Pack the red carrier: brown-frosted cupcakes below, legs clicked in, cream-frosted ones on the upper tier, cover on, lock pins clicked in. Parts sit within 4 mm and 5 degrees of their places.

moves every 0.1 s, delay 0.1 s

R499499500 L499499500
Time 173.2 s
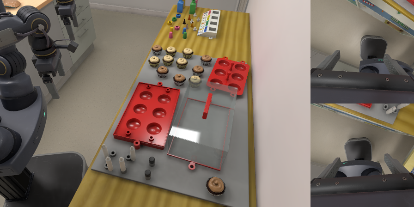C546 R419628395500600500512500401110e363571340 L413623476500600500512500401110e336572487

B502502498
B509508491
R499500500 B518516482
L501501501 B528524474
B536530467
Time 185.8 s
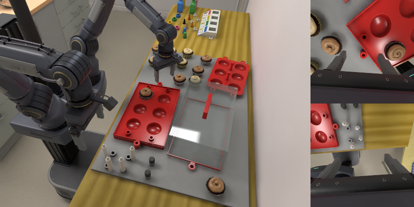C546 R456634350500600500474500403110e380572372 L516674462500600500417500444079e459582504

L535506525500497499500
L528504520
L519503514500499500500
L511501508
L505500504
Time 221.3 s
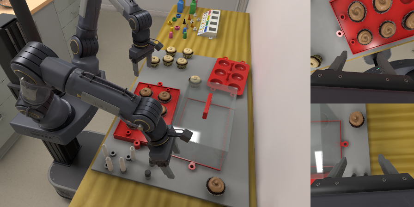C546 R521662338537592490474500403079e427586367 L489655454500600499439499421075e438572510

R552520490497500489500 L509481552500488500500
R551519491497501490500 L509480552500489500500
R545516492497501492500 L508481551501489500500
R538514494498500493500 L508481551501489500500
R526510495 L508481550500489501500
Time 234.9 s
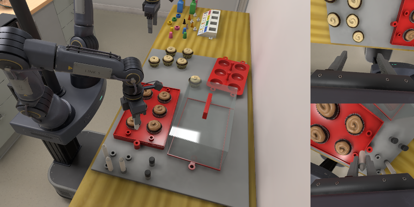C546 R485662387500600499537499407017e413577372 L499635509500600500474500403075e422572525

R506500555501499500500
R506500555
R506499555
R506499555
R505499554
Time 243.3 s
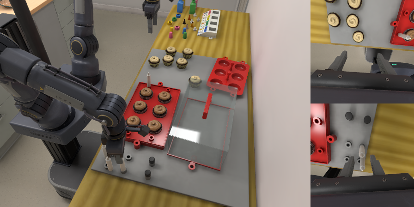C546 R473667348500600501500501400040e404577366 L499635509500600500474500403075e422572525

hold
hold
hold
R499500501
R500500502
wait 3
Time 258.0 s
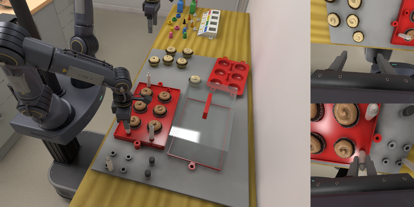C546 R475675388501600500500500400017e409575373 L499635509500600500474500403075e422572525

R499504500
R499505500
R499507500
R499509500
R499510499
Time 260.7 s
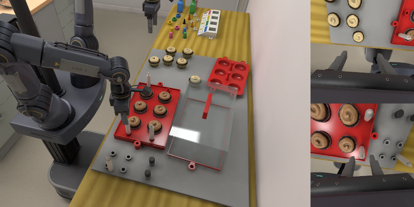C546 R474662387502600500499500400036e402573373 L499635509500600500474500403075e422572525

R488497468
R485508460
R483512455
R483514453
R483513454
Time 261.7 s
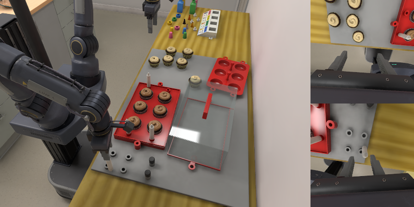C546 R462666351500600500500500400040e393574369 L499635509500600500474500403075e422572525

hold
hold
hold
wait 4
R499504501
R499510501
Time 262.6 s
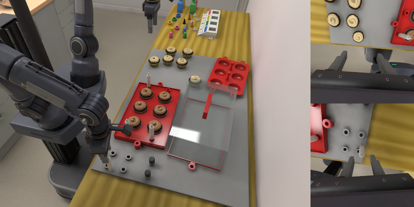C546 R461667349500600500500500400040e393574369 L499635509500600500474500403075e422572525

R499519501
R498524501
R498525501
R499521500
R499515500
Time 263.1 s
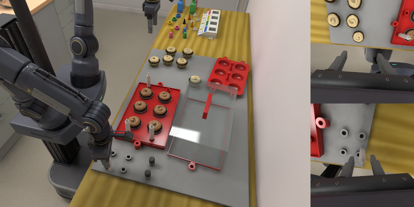C546 R461677350500600500500500400040e398575367 L499635509500600500474500403075e422572525

R499510500
R499504501
hold
hold
R499499500500500500460
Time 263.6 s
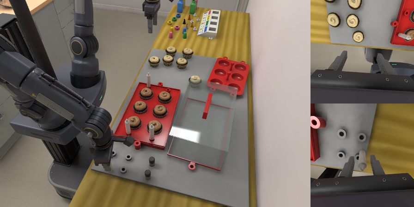C546 R461682350500600500500500400040e401576366 L499635509500600500474500403075e422572525

hold
hold
hold
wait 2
R499498500
R499493500
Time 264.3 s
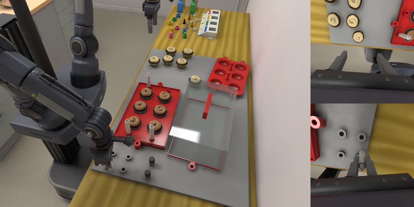C546 R461682350500600500500500400017e401576366 L499635509500600500474500403075e422572525

R500485501
R500472502
R501460504
R505454510
R509456519
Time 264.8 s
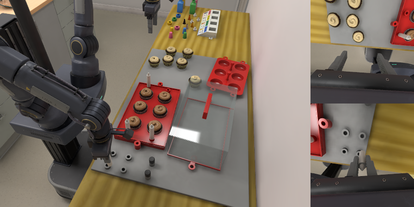C546 R462671350501600500499500400017e395574368 L499635509500600500474500403075e422572525

R514461528
R519467535
R522476541
R524482545
R524489547501500500500
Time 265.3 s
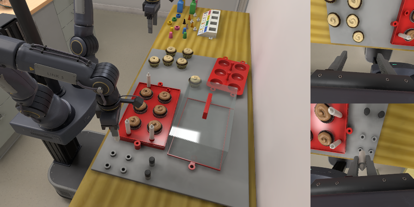C546 R470652366500600500499500400017e395573371 L499635509500600500474500403075e422572525

R525493548
R525497548
R526499548
R526499549
R525499547
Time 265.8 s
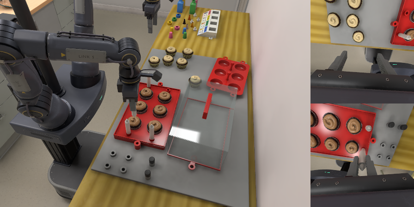C546 R484648391500600500499500400017e409574375 L499635509500600500474500403075e422572525

R525499548
R525500547
R525500547
R525500547
R526502548
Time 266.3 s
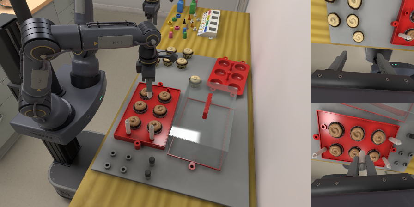C546 R498648416500600500499500400017e426578386 L499635509500600500474500403075e422572525

R525505547
R524509545
R524514545
R522521541
R519528535
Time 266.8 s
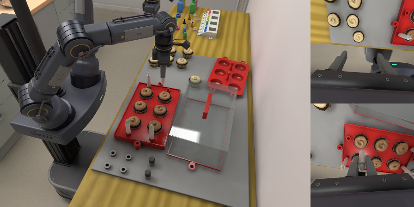C546 R512652441500600500499500400017e443589404 L499635509500600500474500403075e422572525

R513531524
R507532514
R502525506
R500516501
R499507500
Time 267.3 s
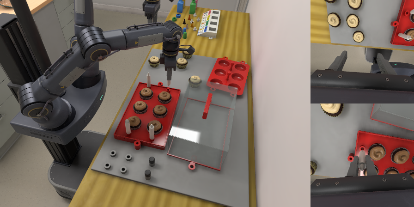C546 R518667453500600500499500400017e451599413 L499635509500600500474500403075e422572525

hold
hold
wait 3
R498498498
hold
R499499498
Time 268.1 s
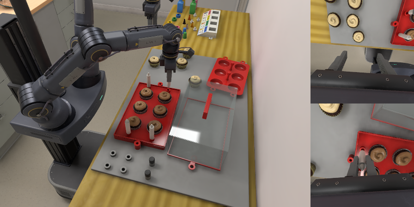C546 R518669453500600500499500400017e451599413 L499635509500600500474500403075e422572525

hold
hold
hold
R498501499
R498503499500500501500
R498504499
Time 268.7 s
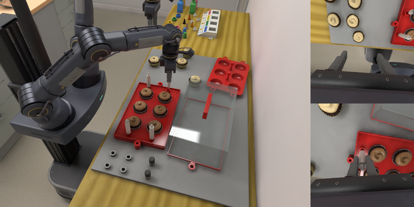C546 R518670453500600500500500400017e451599413 L499635509500600500474500403075e422572525

R499505500
R499505500
R499504499
R499504498
R499504499
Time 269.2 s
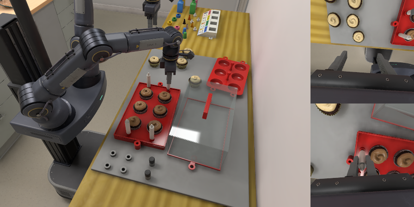C546 R518673453499600500499500400017e452600413 L499635509500600500474500403075e422572525

R498504499
R498504500
R499504499
R499505499
R499505499
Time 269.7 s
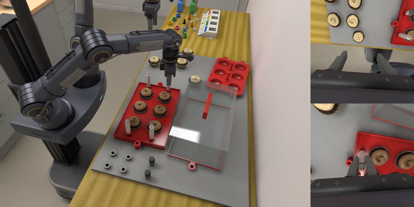C546 R518676453499600500499500400017e453601413 L499635509500600500474500403075e422572525

R499505499
R499508499
R499510499
R499511499
R499514499
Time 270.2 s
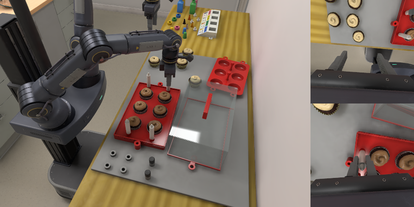C546 R518676453500600500499500400017e453601413 L499635509500600500474500403075e422572525

R499516499
R499518499
R500500499500500500500
hold
R499500499
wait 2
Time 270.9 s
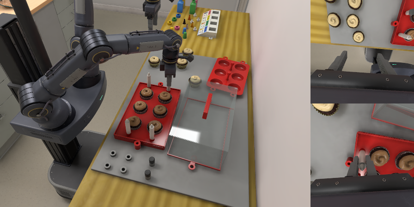C546 R519676453500600500499500400017e452601413 L499635509500600500474500403075e422573525

hold
hold
R498500500500500501519
hold
hold
hold
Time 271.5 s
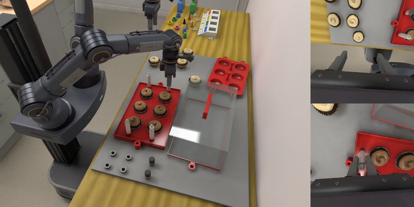C546 R519676453500600500499500400017e453601413 L499635509500600500474500403075e422572525

hold
hold
R498497499 L500500498
R498491499 L506502497500500499500
R498482498 L515506494500501498500
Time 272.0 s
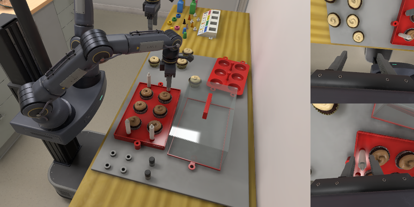C546 R518676453499600500499500400036e453601413 L499635509500600500474500403075e422572525

R497468496 L528511490499501496500
R495458492 L539515485498501495469
R490454485 L547517483498502493500
R485458476500502500500 L550518482498503491500
R479463467500503500500 L551519482497503489500
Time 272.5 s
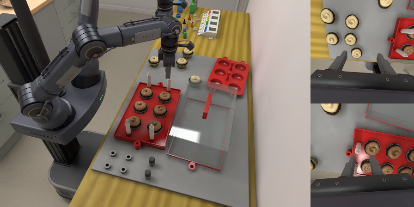C546 R516660449500600500499500400036e448595411 L516641504507600498472499404075e435573519

R475470460500503500500 L551518482497502489500
R473476457500503500500 L551518482497502489500
R471481454500503500500 L553518481497503489500
R471488454500503501500 L551518481496503489500
R471491454500504501500 L551518482496503490500
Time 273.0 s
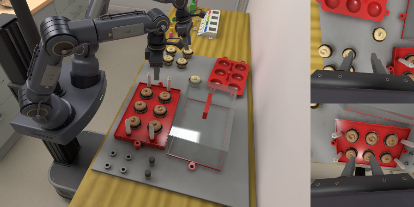C546 R503644427500600501493501400036e433581395 L546653493525596491467500406044e453579513

R471492453500504500500 L551518482496502490500
R471493453500503500500 L552517481497502489500
R470494453499503501500 L551517481497503489500
R469494452499504501500 L552518482496503489500
R470494452500504500500 L552517482496503490500
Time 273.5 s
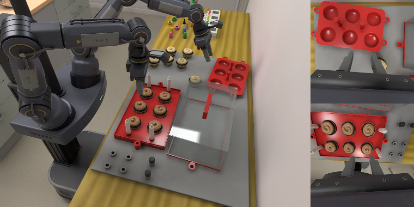C546 R488641402500600500487500401036e414574381 L573663484541590483462500407044e471592507

R471494453500504500500 L549516483496502491500
R471494454500503500500 L543514484497502492500
R470493453499503501500 L535512488498501494500
R470493452499504500500 L524507491498501496500
R471494453500504500500 L513503495
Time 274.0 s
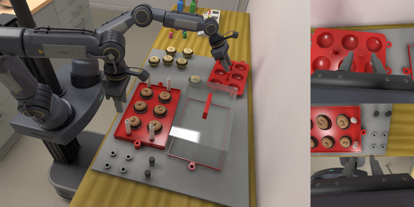C546 R473638377500600500481500402036e396572374 L596671476551583477459500409044e487614501

R470494453500503500500 L506501498
R472494456499503500500 L501500499500500499500
R475494460499503501500
R480495468
R486497478500501500500
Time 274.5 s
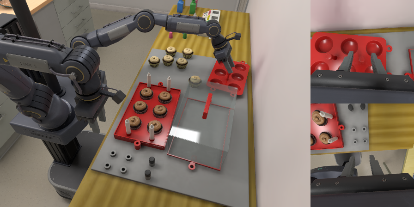C546 R459635354500600500475500403036e383572372 L599672475552582476459500409044e490619499

R491498488
R495499495
hold
hold
hold
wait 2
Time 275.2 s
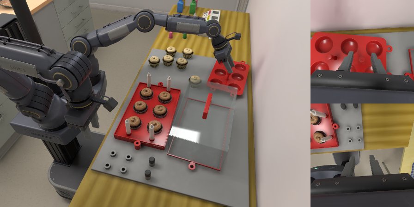C546 R456634349500600500474500403036e381572372 L599672475552582476459500409044e490619499

R499500502 L498498501
hold
hold
hold
L498505500
L498511500
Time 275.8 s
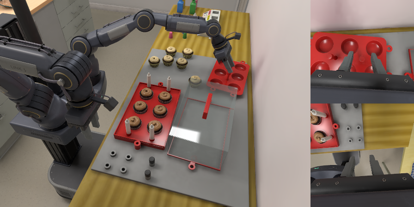C546 R456634350500600500474500403036e381572372 L599671475552582476459500409044e490619499

L499517500
L499519500
L498516500
L498510500
hold
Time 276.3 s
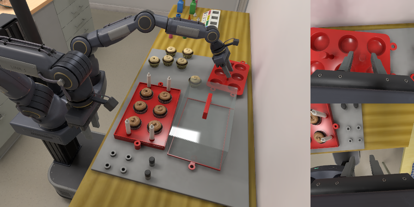C546 R456635350500600500474500403036e381572372 L598679475552582476459500409044e491620500

L499501500
hold
L499499501500500500460
L499499501500500500460
L499499500500500500460
L499499500500500500462
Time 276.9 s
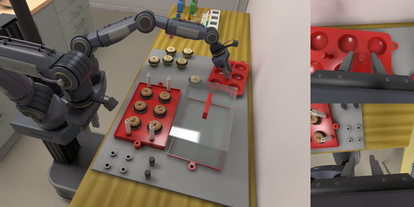C546 R456634350500600500474500403036e381572372 L598681475552582476459500409038e491621500

hold
hold
L498496500
L498489500
L498477500
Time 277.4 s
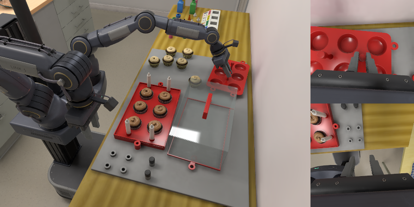C546 R456635350500600500474500403036e381572372 L598681475552582476459500409017e491621500

L497465500
L494454498
L489447496
L486450493500499500500
L485455491
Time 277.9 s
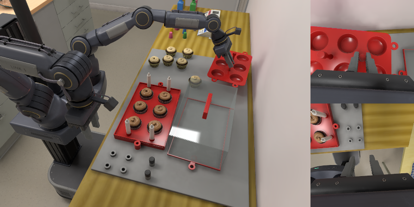C546 R456634350500600500474500403036e381572372 L596662474552582476459500409017e488614499

L482460487500499500500
L476464484500498499500
L468468480
L461472477501499500500
L456479473501498501500
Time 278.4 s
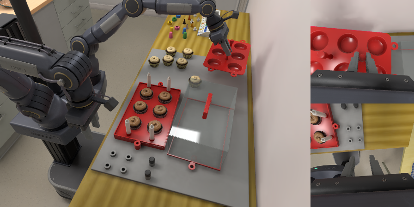C546 R456635350500600500474500403036e381572372 L585642467553582478462500408017e477598497

L454486471500498500500
L454493471500498500500
R500499501 L453496471
L453498471500499500500
L453499471500498500500
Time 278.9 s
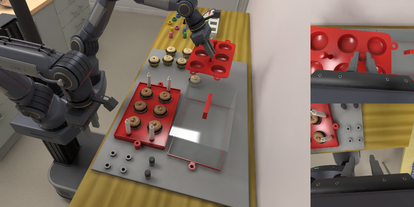C546 R456634350500600500474500403036e381572372 L562635451554582480465500406017e459581495

L454499471
L452499470500498501500
L452499470500498500500
L453499471500498500500
L453500470
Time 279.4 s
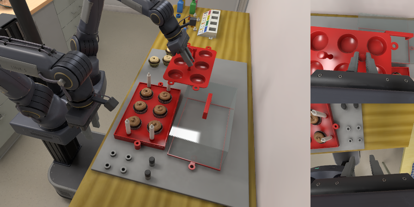C546 R456634350500600500474500403036e381572372 L537635436555582482468500405017e444574493

L453500470500498500500
L454503472500498500500
L453506471500498500500
L455510472
L455515472500499500500
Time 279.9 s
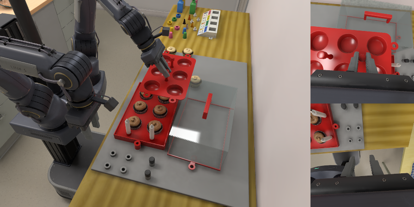C546 R456634350500600500474500403036e381572372 L513637420555582484472500404017e433570489

L462522477500499500500
L473527484500499500500
L483526491
L491519497
L497510500
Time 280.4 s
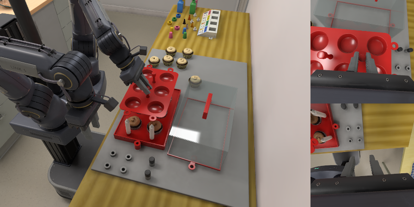C546 R456635349500600500474500403036e381572372 L496649409556582485474500404017e428571481

hold
L500500502
hold
hold
hold
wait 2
